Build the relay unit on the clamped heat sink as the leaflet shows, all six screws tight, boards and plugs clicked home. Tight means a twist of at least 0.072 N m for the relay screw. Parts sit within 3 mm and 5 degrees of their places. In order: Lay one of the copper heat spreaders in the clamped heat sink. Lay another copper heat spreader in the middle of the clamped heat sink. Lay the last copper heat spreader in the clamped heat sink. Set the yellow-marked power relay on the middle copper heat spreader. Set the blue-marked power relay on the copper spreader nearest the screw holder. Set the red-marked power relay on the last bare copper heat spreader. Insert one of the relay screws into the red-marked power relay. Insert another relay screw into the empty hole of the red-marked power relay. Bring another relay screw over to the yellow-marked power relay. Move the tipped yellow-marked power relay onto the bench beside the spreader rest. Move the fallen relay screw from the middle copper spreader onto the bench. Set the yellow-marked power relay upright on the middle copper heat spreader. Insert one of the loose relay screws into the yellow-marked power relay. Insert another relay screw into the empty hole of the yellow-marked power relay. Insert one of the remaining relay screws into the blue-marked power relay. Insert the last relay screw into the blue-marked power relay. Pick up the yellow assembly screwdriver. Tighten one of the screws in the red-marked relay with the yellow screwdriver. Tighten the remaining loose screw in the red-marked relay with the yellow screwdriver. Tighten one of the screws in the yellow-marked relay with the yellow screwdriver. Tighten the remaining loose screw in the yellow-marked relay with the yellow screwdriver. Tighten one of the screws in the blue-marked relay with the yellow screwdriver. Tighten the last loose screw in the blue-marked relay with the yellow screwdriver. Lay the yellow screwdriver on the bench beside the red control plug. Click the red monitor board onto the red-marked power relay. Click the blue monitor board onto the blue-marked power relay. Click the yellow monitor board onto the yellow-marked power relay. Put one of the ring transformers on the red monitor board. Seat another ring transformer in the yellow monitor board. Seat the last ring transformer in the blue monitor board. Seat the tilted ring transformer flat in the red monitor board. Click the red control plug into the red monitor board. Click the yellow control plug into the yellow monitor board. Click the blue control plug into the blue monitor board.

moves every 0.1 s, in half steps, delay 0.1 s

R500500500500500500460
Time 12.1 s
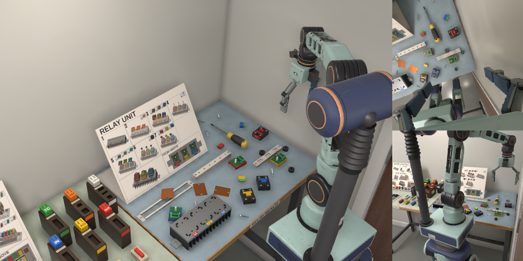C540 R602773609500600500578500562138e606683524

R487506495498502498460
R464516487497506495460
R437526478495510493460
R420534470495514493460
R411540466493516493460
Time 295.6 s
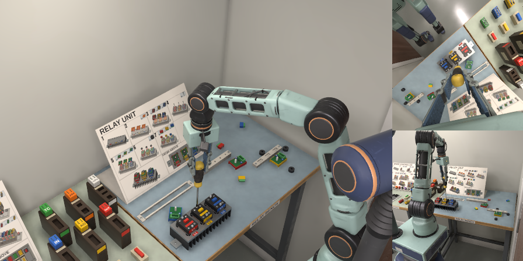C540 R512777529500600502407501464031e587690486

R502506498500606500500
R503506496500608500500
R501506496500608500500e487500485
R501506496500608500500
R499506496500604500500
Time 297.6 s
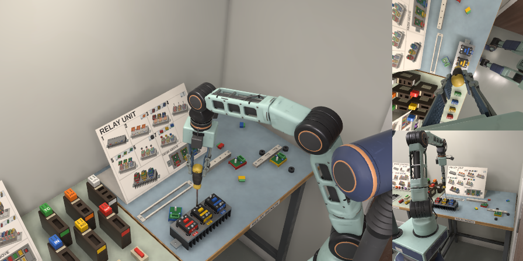C540 R511777527499600498594501467031e580691476

R499506506500608500500e487502481
R499504506500602500500
R500496502502564500500
R500488500502516500500
R500486498500462500500
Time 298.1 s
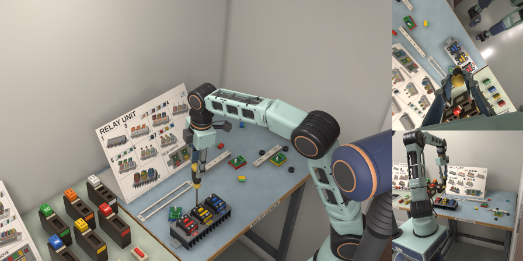C540 R511777528498600500538501407031e577691472

R499494496500418500500
R499500496500398500500
R503500496500398500500
R503498496500396500500
R503498496500394500500
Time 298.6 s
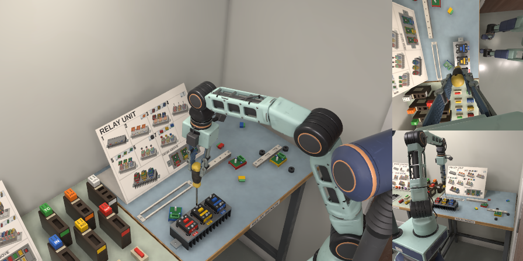C540 R511776527498600499588501452031e580690475

R502500498500396500500
R504500499498394500500
R504500499498394498500
R504500501500394500500
R504502501500394500500
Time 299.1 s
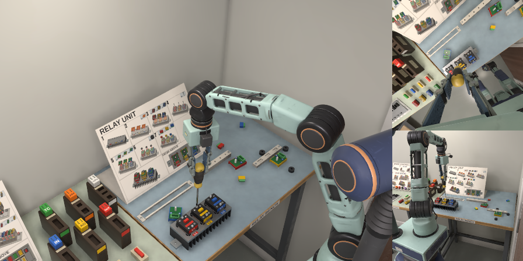C540 R512775527500600498589501546031e581690478

R506500501500398500500
R504500501500396500500
R502500502500396500500
R501500504500396500500
R501500504500396500500
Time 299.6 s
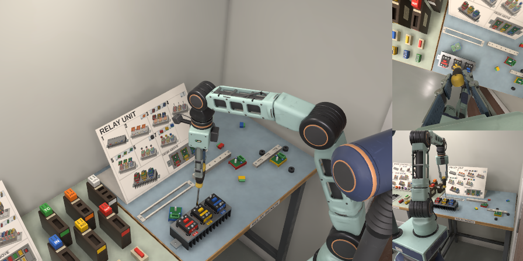C540 R513776527502600499511501599031e583690480

R501500504500396500500
R501500504500394500500
R499500504500396500500
R499500504500396500500e502500502
R497500504500398500500
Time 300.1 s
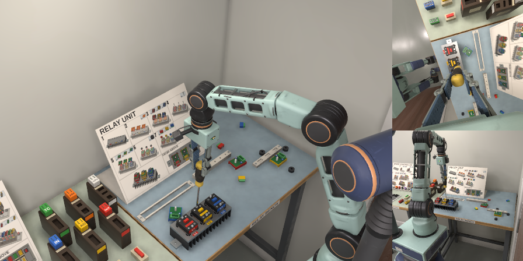C540 R513776528502600501423501563031e585690483

R496500501500396500500
R497500504500396500500
R498502502500402500500
R498508500500440500500
R500514498
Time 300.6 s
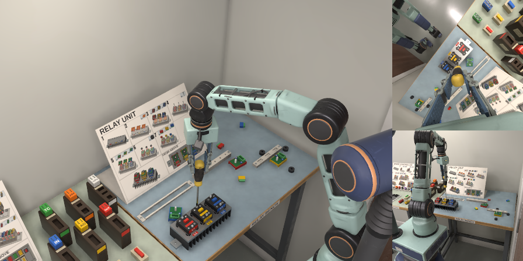C540 R512776529501600502403501474031e586690485

R500510500
hold
hold
R502506500500544500500
R504506499500588500500
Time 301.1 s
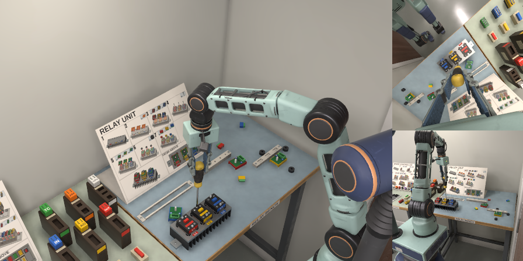C540 R512777529501600502407501464031e586690485

R504506499500604500500
R502506498500608500500
R501506496500606500500
R501506496500608500500
R501506496500608500500
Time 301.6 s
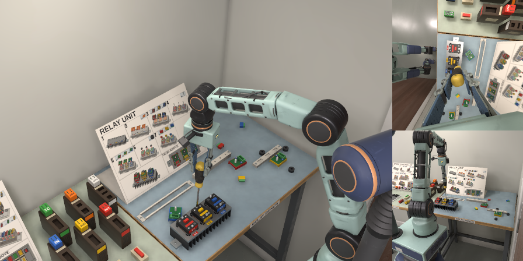C540 R513777528501600501414501551031e585690483

R501506496500608500500
R499506496500606500500
R497506495500606500500
R496506497500608500500
R496506497500606500500
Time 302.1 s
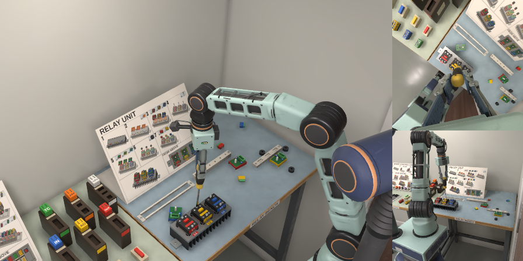C540 R513777527502600499494501600031e583690481

R496506499500606500500
R496506499500606500500
R496506499500608500500
R496506499500606500500e489502484
R496506501500608500500
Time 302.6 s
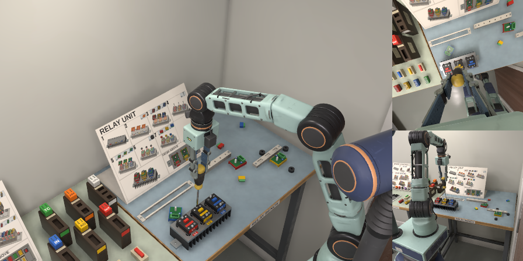C540 R512777527500600498580501561031e582690479

R496506501500608500500
R496506501502606500500
R496506501502608500500
R497506504500606500500
R497506506500608500500
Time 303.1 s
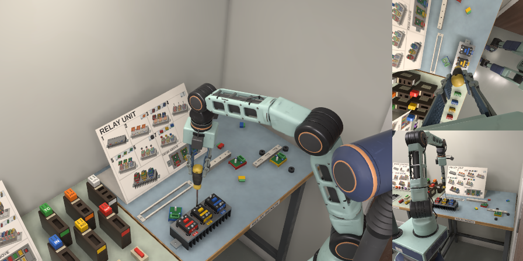C540 R511777527499600499594501467031e579690475

R499506506500608500500
R499504504502598500500
R500496502502562500500
R500488500500518500500
R500486500500462500500
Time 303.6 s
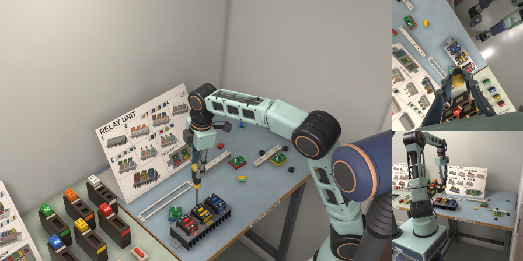C540 R511777528498600500538501407031e578691472

R501492496500418500500
R501498496500400500500
R501500496500396500500
R501500496500396500500
R503500496500396500500
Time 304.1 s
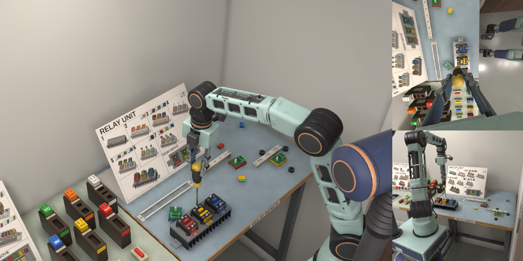C540 R511776527498600499588501452031e580690475

R504500499500394500500
R504500499498394500500
R504500499500394500500
R504500501500396500500
R504500501500398500500
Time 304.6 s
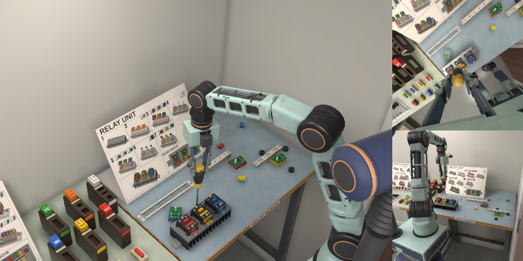C540 R512776527500600498588501547031e582690478

R504500503500394500500
R504500503500396500500e499500504
R504500503500394500500
R502502500500394498500
R501500504500396498500
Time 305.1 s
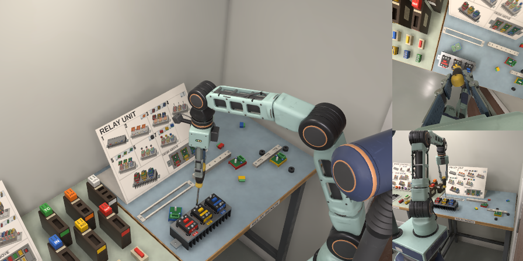C540 R513776527501600499510501599031e583690480

R499500504500398500500
R499500504500396502500
R502500502500394502500
R499500504500396500500
R497500504500394500500
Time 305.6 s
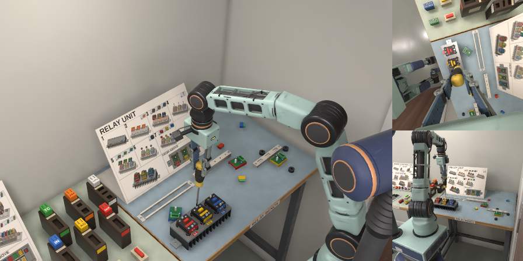C540 R513776528502600501423501564031e585690482

R497500504500394500500
R498500502500398500500
R496500501500404500500
R498508502500438500500
R500514500
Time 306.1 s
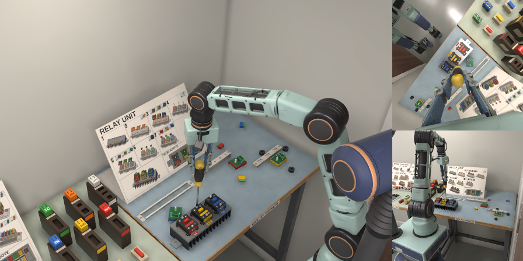C540 R512776529501600502403501474031e586690485

hold
R500506500500500500500
hold
hold
R500506498500542500500
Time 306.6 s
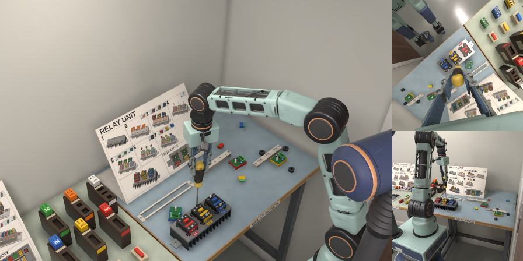C540 R512777529500600502407501464031e586690485

R502506498500584500500
R502506498500600500500
R502506498500600500500
R501506496500600500500
R501506496500602500500
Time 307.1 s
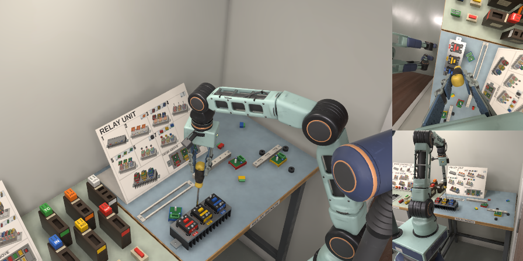C540 R513777529501600501408501538031e585690484

R501506496500600500500
R501506496500602500500
R499506496500602500500e489502486
R498506498500602500500
R496506497500600500500
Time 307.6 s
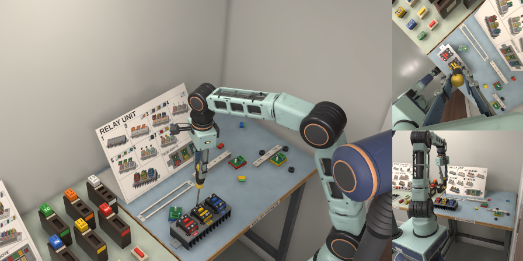C540 R513777528502600499475501597031e583690481

R496506497500600500500
R496506497500600500500
R496506497500602500500
R496506499500602500500
R496506499500596500500
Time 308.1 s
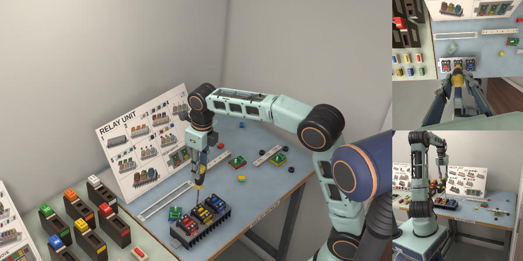C540 R512777527501600498562501579031e582690479

R498506500500562500500
hold
R500506502500508500500
hold
hold
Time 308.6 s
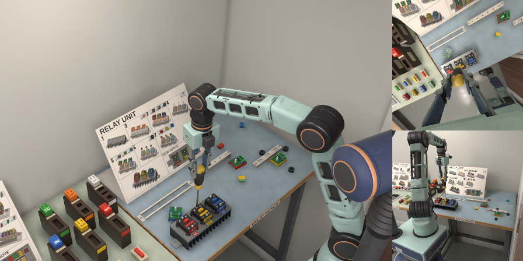C540 R512777527500600498585501553031e581690478

R500506500502498500500
R500502500502492500500
R500490500
R500476500500496500500
R510478490500486500500
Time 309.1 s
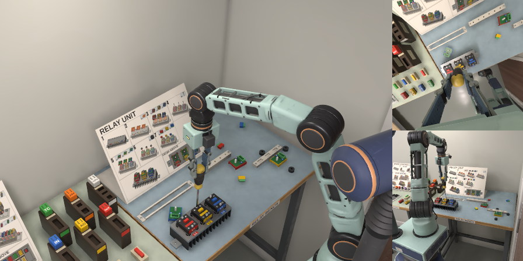C540 R512776527500600498583501556031e581690478

R523490478500476500500
R530498471500470500500
R530498469500468500500
R528500471500468498500
R523500476498466498500
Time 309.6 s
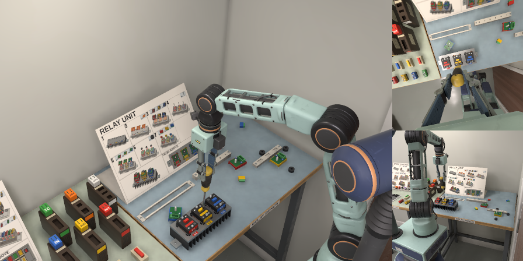C540 R518774521500600499566501575031e589687474

R515500487498444500500
R507500497500420500500
R504500503500406500500
R501500504500406500500
R501502504500404500500
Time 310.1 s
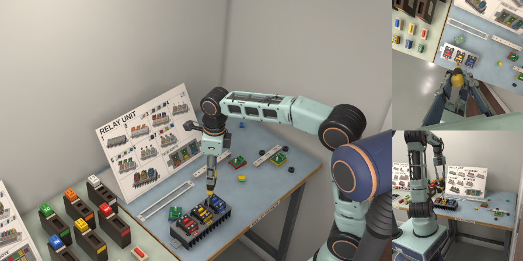C540 R521774518501600499506501600031e593686473

R501500504500404500500
R501500504500404500500
R499500504500404500500
R499500504500406500500
R498500502500404500500
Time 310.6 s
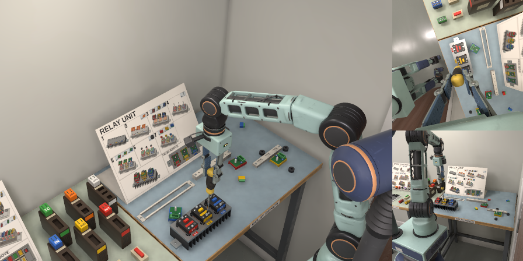C540 R521774519502600500426501567031e593686474

R497500504500402500500
R497500504500404500500
R498500502500404500500
R498500502500412500500
R498500500500444502500
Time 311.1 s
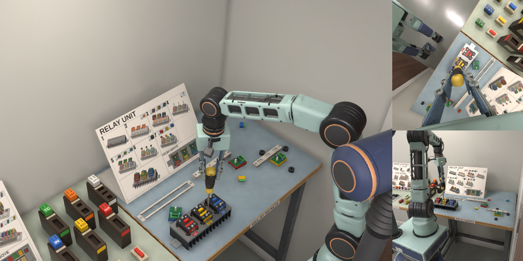C540 R521775520501600502401501483031e594686476

hold
R500500500500498500500
R500500500
hold
hold
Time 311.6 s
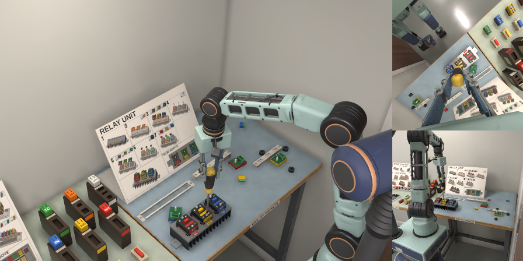C540 R520775520500600502405501467031e594686476

R502502500502500500500
R500506502
R500512502
R500516500500506500500
R502510500500542500500
R504508499500582500500e491500492
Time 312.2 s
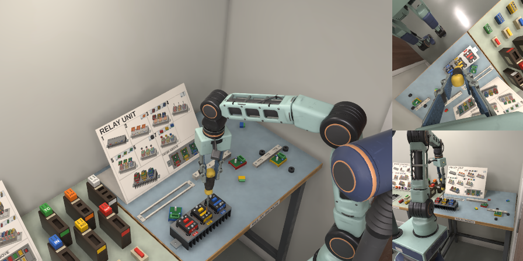C540 R520776520500600502405501469031e594686476

R504508499500602498500
R502506498500608498500
R502506498500604498500
R502506498500604498500
R503506496500604498500
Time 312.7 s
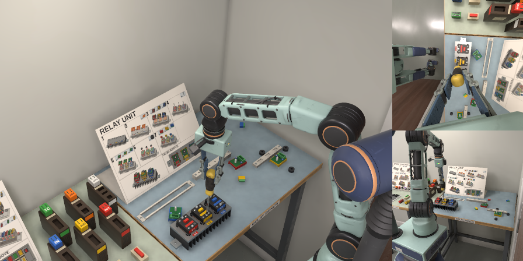C540 R521777520502600501416501554031e592686475

R503506496500606498500
R501504496500608498500
R501504496500606498500
R501504496500604498500
R498504498500606498500
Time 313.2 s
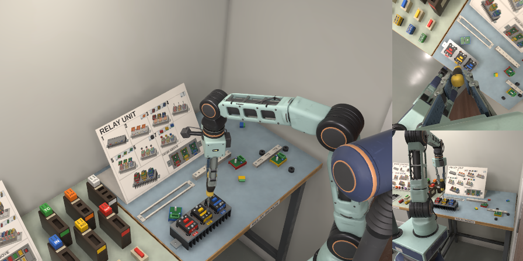C540 R521777519502600499498501600031e591686474

R498504498500608498500
R498504498500606498500
R498504498500606498500
R498504500500604498500
R498504502498606498500
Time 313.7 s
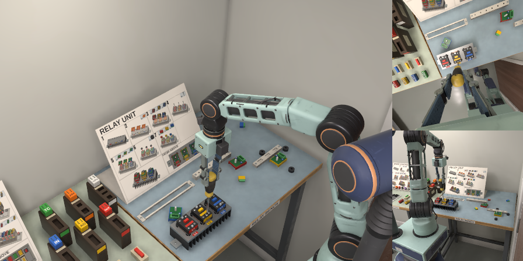C540 R521777518500600498582501558031e591686473

R498504502500606500500
R498504502500604498500
R498504502500604498500
R498504502500606500500
R500504502500606500500
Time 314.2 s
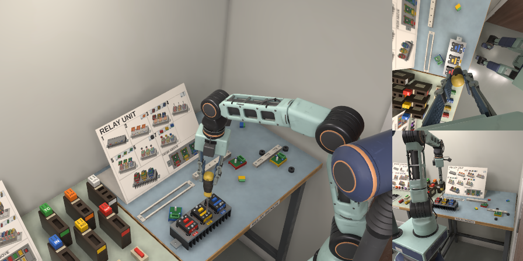C540 R519777519498600498593501464031e591686471

R499504504500606500500e490502488
R499502504498600500500
R498494502500562498500
R500486500500516500500
R500488498500460500500
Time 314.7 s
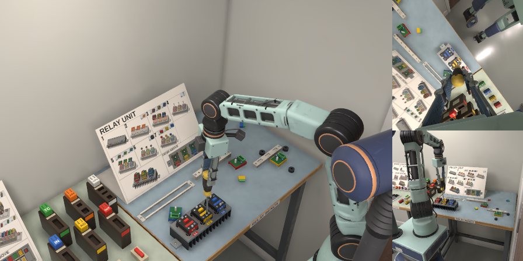C540 R519777519498600500534501406031e590686469

R501494496500418500500
R501500496500398500500
R501500496498396500500
R502500498500396500500
R502500498500398500500
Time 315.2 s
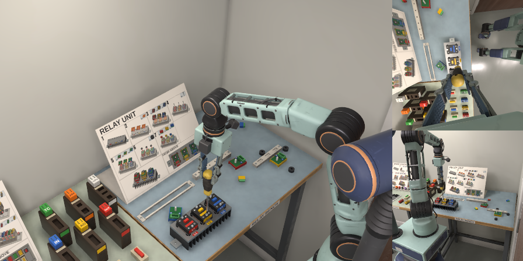C540 R519775518498600498587501450031e590686470

R505500497500394500500
R504500499500396500500
R504500501500396500500
R504500501500394500500
R504500501500394498500
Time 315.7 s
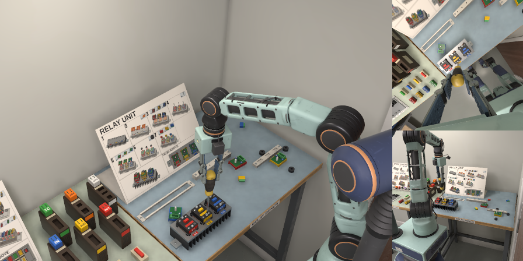C540 R520775518500600498590501543031e591686472

R504500501500396500500
R502500502500396500500
R503500505500394500500
R503500505500396500500
R502500502500396500500
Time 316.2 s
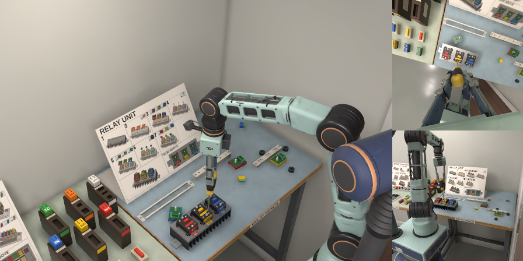C540 R521775519502600499513501599031e591686473

R502498502500396500500
R499500504500394500500
R497500504500396500500
R497500504500398500500
R497500504500396500500
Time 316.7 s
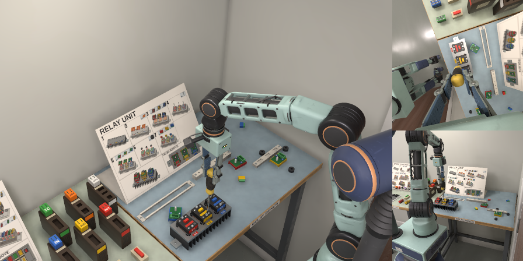C540 R521775520502600501425501567031e593686475

R497500504500394500500
R498500502500394500500
R498500500500404500500
R498508500500440500500
R500514500500476500500
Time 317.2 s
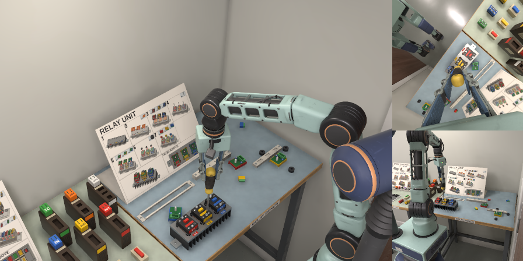C540 R521775520501600503403501477031e594686476

R500512500
hold
hold
R502504500500544500500e493500493
R504506499500588500500
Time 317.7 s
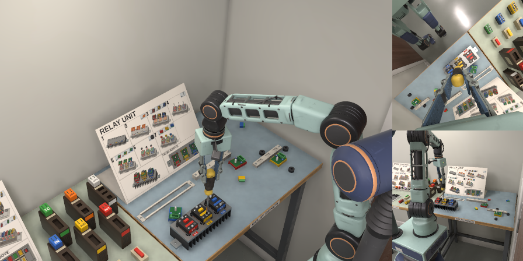C540 R520777520500600503406501467031e594686476

R502506498500606500500
R502506498500608498500
R502506498500608498500
R503506496500606500500
R503506496500606500500
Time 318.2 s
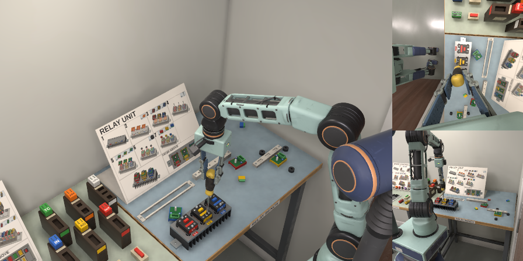C540 R521777520502600501416501554031e592686474

R501506496500606498500
R499506496500608498500
R501506496500606498500
R500506498500608500500
R500506498500606500500
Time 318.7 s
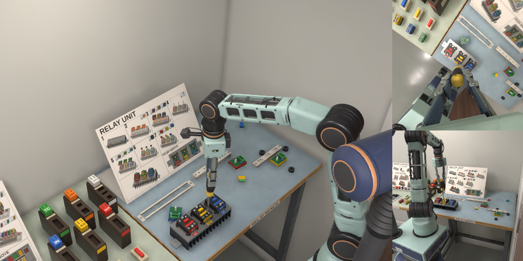C540 R521777519502600499497501600031e591686474

R498506498500606498500
R496504497500606498500
R496504499500608498500
R498504500500608500500
R498504500500608500500
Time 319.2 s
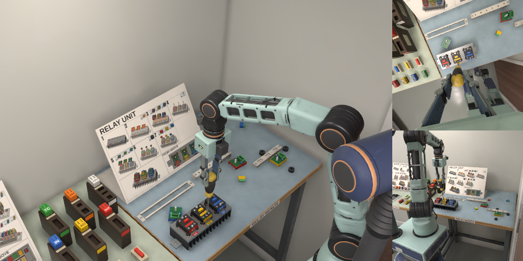C540 R520777518500600498581501558031e591686472

R498504502500608500500
R496504501498606498500
R497504504498608498500
R498504502500608500500
R500504502500606500500e492500486
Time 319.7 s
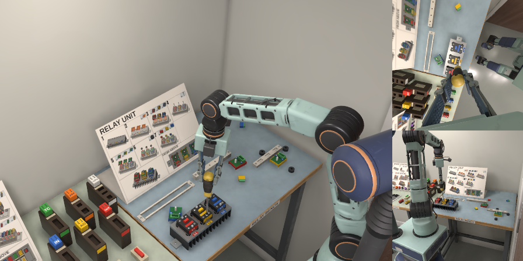C540 R519777519498600498593501464031e590686471

R500504502500606500500
R500504502500602498500
R500496502500564500500
R500486502498516500500
R500486498498462500500
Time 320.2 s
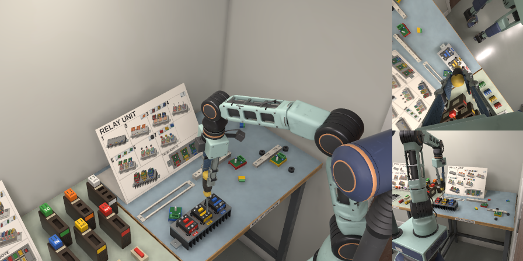C540 R519777519497600501535502406031e590686469

R501494496500418500500
R501500496500398500500
R503500496500396500500
R502500498500396500500
R503500496500394500500
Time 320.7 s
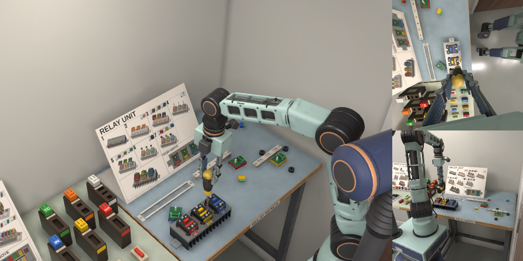C540 R520775519498600498586501449031e590686470

R502500498500396500500
R504500499500394500500
R504500499500394500500
R504500501500396500500
R504500501500396498500
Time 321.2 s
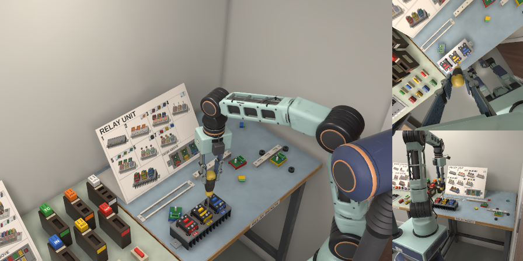C540 R520775518500600497590501544031e591686472

R504500501500396498500
R504500503500396500500
R503500505500396500500
R501500504500396500500
R499500504500396500500
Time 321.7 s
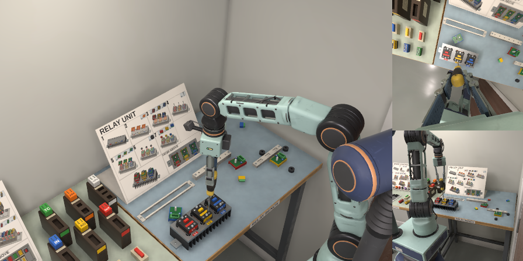C540 R522775519502600499514501599031e591686473

R501500504500394500500
R501500504500394500500
R499500504500396500500
R498500502500394500500
R498500502500396500500
